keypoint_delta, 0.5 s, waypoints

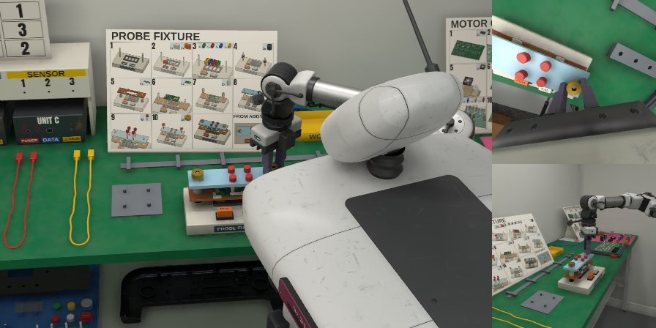R 95 1092 1464, -1 100 1, 74 0 67, 26. Camera 1205, 2 60 80, 100 -3 0

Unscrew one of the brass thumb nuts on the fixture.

R500500500513500495486500505
